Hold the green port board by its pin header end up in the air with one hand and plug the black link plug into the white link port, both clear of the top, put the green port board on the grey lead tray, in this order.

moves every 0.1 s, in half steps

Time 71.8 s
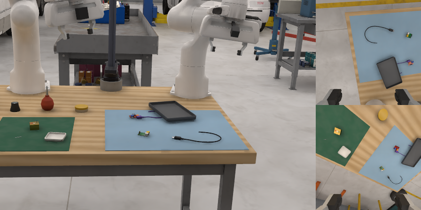C518 R440565616515599499574489566080e359483706 L563576631490599489401490499080e563483747

R500500500500500500460 L500500500500500500460
R506502499500504500500 L497502498502492501460
R515506496501512498500 L490504493504482505460
R524510495502520497500 L485508486507470508470
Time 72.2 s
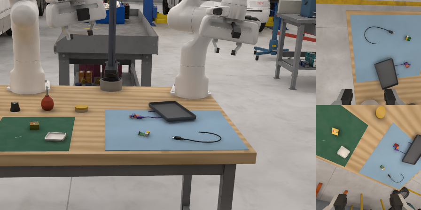C518 R442566615516599499578488561057e362483707 L562577630488599490401487489040e562483746

R528514496502526497500 L482510484508462509500
R529518494504530495500 L479512484510454510500
R531520496504532495500 L480512483510450513500
R530520493504534495500 L480514483512450511500
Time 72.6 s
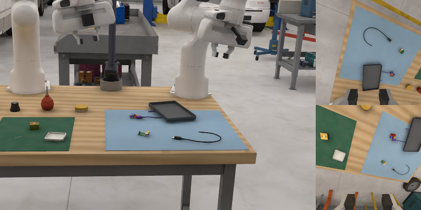C518 R448569614519598498589484543040e374482709 L558579626484598493411482458032e559481739

R529520494506534495500 L480514483513448510500
R529522494506534495500 L481514486514448511500
R526522495504534495500 L482514487514450511500
R526522495504534495500e552514511 L484514485514450511500
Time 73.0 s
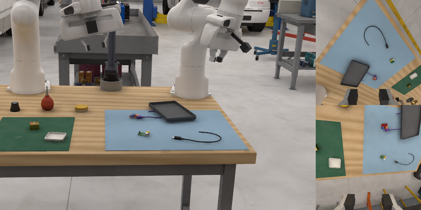C518 R455574613522597496597479513040e388485713 L553583622477597496441483421032e555481732

R525522494506534495500e550516510 L484514485516450509500
R527524498506534495500e545516506 L482516487517450508500
R524524495506534495500e539516504 L482516487518450509500
R525524496508532493500e536516502 L482516487518450509500
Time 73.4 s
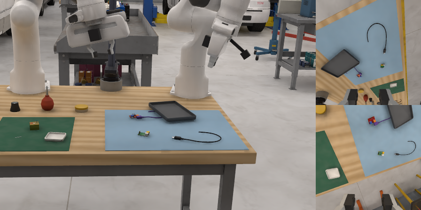C518 R460579612524597495596475489040e399488715 L550586620472596499474491404032e552481725

R524524495506534492500e534516501 L485514486518450509500
R525524496508534493500 L485514486520452507500
R524524495508532493500 L484516488521452506500
R522524494508532493500 L484516488521452506500
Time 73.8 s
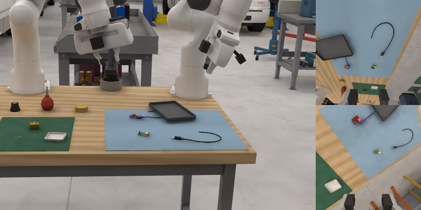C518 R466585611529596494587471459040e406492715 L546590616466594502518509402032e548482719

R524526495508534493500 L487516488522452507500
R522526497509534494500 L485516486522452507500
R522526497509532494500e532522501 L484518488524452505500
R522526497508532493500e532522501 L486518489524452505500
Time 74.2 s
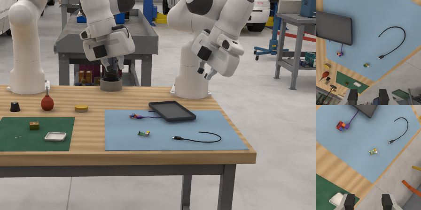C518 R471591610531595493571472436040e413497714 L543593614461592505553527419032e545483712

R524528495508532493500e528522499 L486518489524452505500
R522528494510534493500e525522496 L484518488525454504500
R522528497510532493500 L484518488526454505500
R522528497510532493500 L486518489526454505500
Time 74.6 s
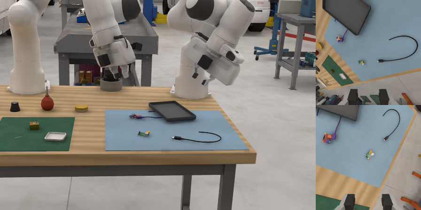C518 R476597609534594492551474418040e419502714 L539598611455589508576543451032e543486706

R521530496510532493500 L487518488528454503500
R522532497510532493500 L487520488529454502500
R521530496509532492500 L487520488529456502500
R522532497510532493500e524526498 L486522489530456503500
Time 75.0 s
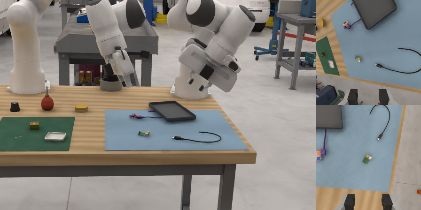C518 R481604608537592490526479406040e423507712 L536602608450586511586551492032e540489699

R522534497512532491500e525530496 L486522489530456503500
R522536497512532491500 L486522489532456501500
R519536494512532491500 L487522488532456501500
R524538495512530491500 L486524489532458501500
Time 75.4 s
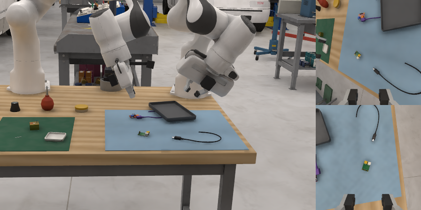C518 R486612607541591489500488401040e428513711 L533607606445582514581548535032e537493693

R522542497512530491500 L487524488533458500500
R522546497513530492500 L486526489533458500500e480524470
R524548495513530492500 L487528488533458500500
R521550496509524494500 L484530488536460499500
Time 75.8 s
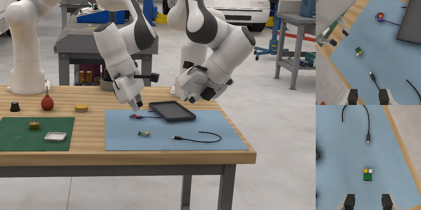C518 R491623606543590488476499403040e433521708 L530613603441579516563533571032e533498686

R517546498504512495500e519536492 L487532488536460499500
R514538498500504497500 L487534488536460499500
R510528500 L487538488536460499500
R506516499500500500500 L486542489531466498500
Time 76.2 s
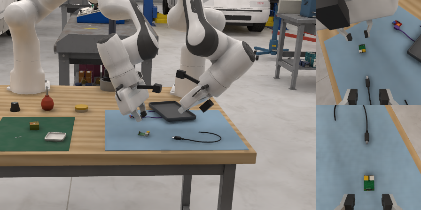C518 R494631606544589487472500404040e436527706 L526621600436574519537508592032e531505679

R501506498 L486544489524476498500
L487540490513486500500
L490536493
L496524495
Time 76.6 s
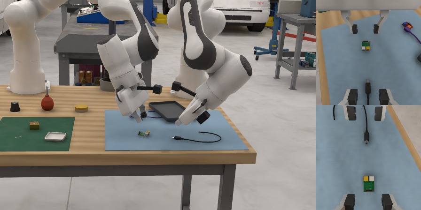C518 R494631606544589488472500404040e436528706 L524630598435573520529500596032e529511673

L500510497
L500502500500500500500
hold
hold
R500506500 L500506500
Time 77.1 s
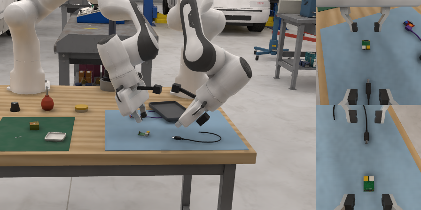C518 R494631606544589488472500404040e436528706 L524630598435573520529500596032e529512673

R500518500 L499516502
R498530499500498500500 L499528502
R500538500 L499534502
R500538500 L500538500
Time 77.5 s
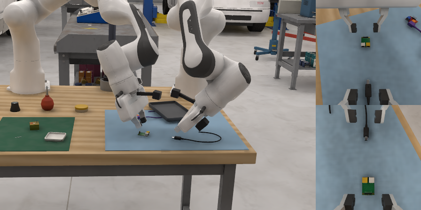C518 R494637605544589488473500404040e437531704 L524636599435573520529500596032e529515670

R500534500 L500534500
R498526499 L500528500
R502520501 L500518500
R500514500 L500510500
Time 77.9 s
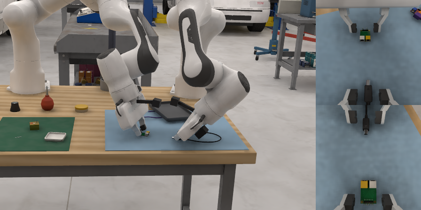C518 R494643605544589488473500404040e438535702 L524642599435573520529500596032e529519668

hold
L500500500
hold
R500500500500500500460 L500500500500498500468
Re504504505
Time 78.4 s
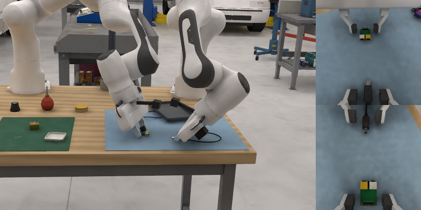C518 R494644605544589488473500404040e438535702 L524642599434573519528500596031e529519668

hold
hold
hold
hold
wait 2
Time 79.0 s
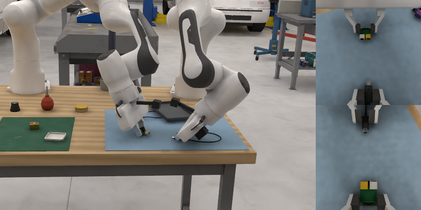C518 R494644605544589488473500404024e438536702 L524642599434573519528500596011e529519668

R500484500 L500478500e493488510
R500464500 L500454500
R497444500501498498500 L497432500498500499500
R493436502501496498500 L496422505500498497500
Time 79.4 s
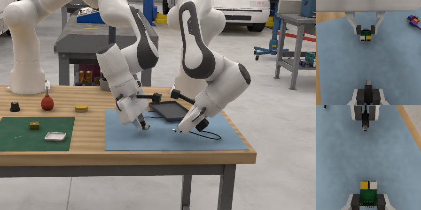C518 R494637606544589488474500403024e437531704 L523634599434573519527500596011e528514672

R490428500500492497500e482452514 L492408507500494497500
R489424502500490497500 L490404510500490497500
R485422504500488497500 L482404514499486494500
R480422503500484497500 L476406519499482494500
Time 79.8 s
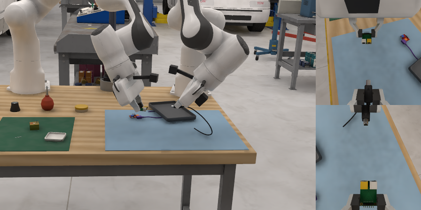C518 R491620606547588491481500402024e431519706 L521613601435575513519500598011e530499685

R481424506501480496500 L465414524499478494500
R481426506500478493500e465452504 L455426524499474492500
R488438506500478493500 L447446520500478490500
R496452505500480493500 L446466515500482493500
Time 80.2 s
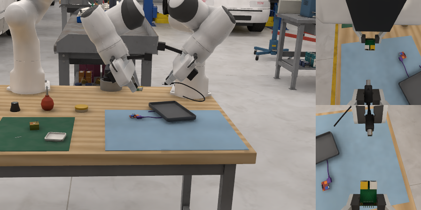C518 R487604607553585499497500400024e424509707 L512596606439579500500500600011e534487703

R506470502501486496500 L454486508500490497500
R514484501500492497500 L466494502498496499500
R513496502 L483498500500498500500
hold
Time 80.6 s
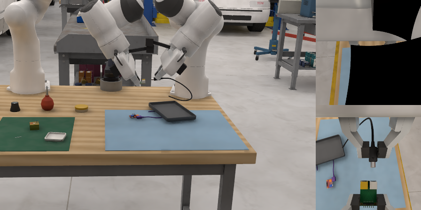C518 R489600608554584502505500400024e422507706 L504594607440580497495500600011e534486706

R500500500
L500500500
hold
hold
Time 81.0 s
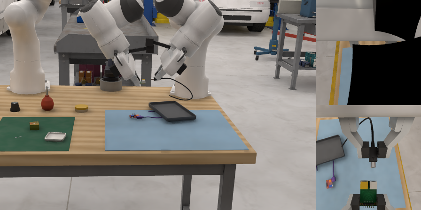C518 R489600608555584502504500400024e422507706 L504594607440580497495500600011e534486706

hold
L491506498503502500500
L481512498504502501500
L480512500504502501500
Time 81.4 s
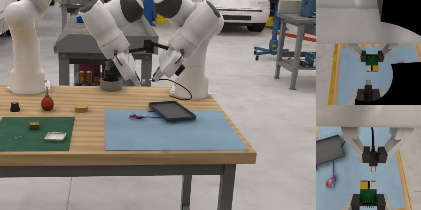C518 R489600608555584502504500400024e422507706 L502596607440580499496498600011e533487705

R500500500 L486506499504502501500
hold
hold
L500500500
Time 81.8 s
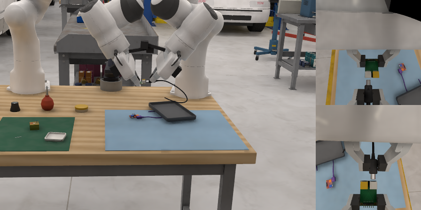C518 R489600608555584502504500400024e422507706 L500596607440580501497496600011e532488704

hold
hold
L498500499
L496500499
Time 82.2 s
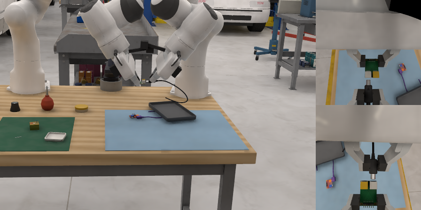C518 R489600608555584502504500400024e422507706 L500597607440580501497496600011e532488703

L493502500
L490502500
L486504499499500502500
L483504500
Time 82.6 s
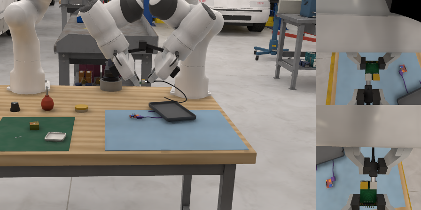C518 R489600608554584502504500400024e422507706 L499597606440580501497496600011e531488703

L480504500
L476504502502502501500
R509496504501498498500 L476506502
L475506504
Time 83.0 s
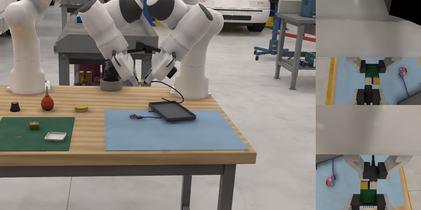C518 R488600607554584502504500400024e422507706 L496597606439579501497496600011e530488703

L480504503
L483504502
L492502504
L499500504
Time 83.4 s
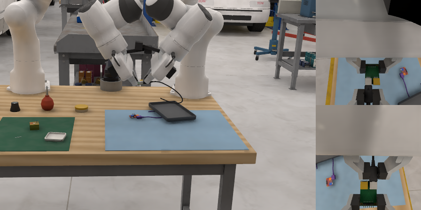C518 R488600607554584503504500400024e422507706 L496597606439579501497496600011e530488703

R512496504 L508498503500500500500
L510498503
L509500502
hold
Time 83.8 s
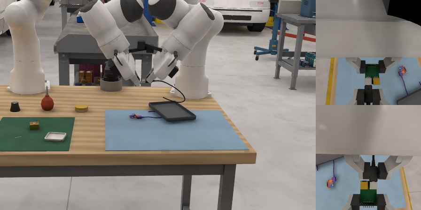C518 R489600608555584503505500400024e422507706 L498597607439579501497496600011e531488703

hold
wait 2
L500500500498498499525
L498500499
L498500499500500500500
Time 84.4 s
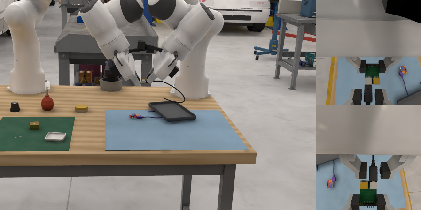C518 R489600608555584503505500400024e422507706 L498597606439580500496497600027e531488703

hold
hold
hold
hold
L512480497
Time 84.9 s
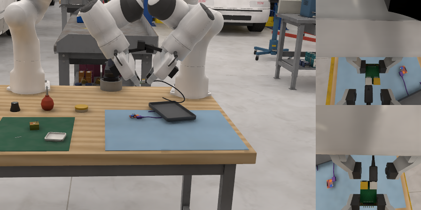C518 R489600608555584503505500400024e422507706 L498597607439580501496496600036e531488703

L528458493
L543440480
R502500504 L550436467500500497500
R514500521499496502500 L556438445498498496500
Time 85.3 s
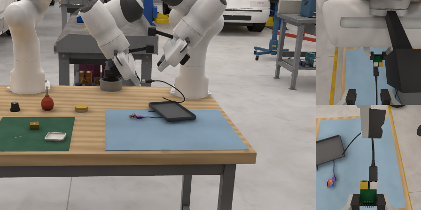C518 R489600609555584503505500400024e422507706 L507583601440580500496497600036e536486706

R529502542500492503500 L559450429498496493500
R542506564499488504500e507496530 L549470429499496492500e480520460
R551508578498486506500e510498537 L537484435498498493500
R560514590500482507500e511502538 L523494450498498493500
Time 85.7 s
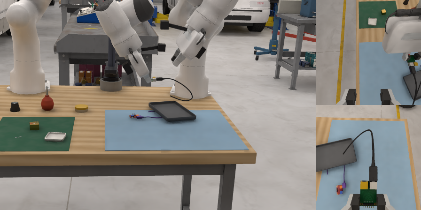C518 R500601624551586507515500401024e423506712 L518577586445584497493499600036e533490699

R560522593498478509500e514506535 L515498464498496493500
R557536593498476509500e519514532 L506500482
R555546589500478507500e524522528
R551564578500480507500e530534523 L500500500
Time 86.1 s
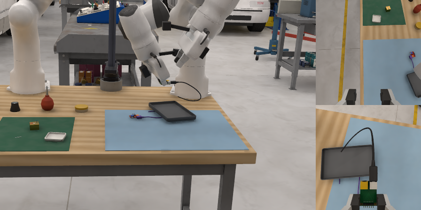C518 R512610644543589515532500405024e427509719 L519577582447585496492500600036e532492696

R544576568498484506500e534542518
R530580547499490502500e531542508
R518570529
R509554512
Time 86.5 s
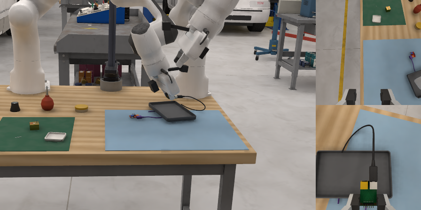C518 R519626654540590517538501407024e434518722 L519577582447585496492500600036e532491696

R504536505
R500518500
hold
R498500499
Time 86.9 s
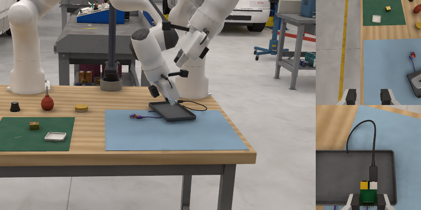C518 R519630654541590517538500407024e435521721 L519577582447585496492500600036e532491696

hold
R500502500
R498510499499500502500
R497520498
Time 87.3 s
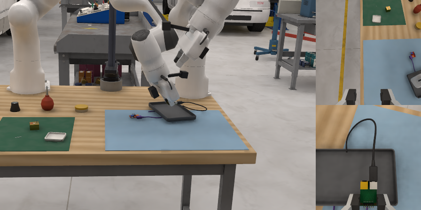C518 R518632654540590516538500407024e436521721 L519577582447585496492500600036e532491696

R497530498499500502500
R498534499
R498536499e513526500
R498530499500500500500
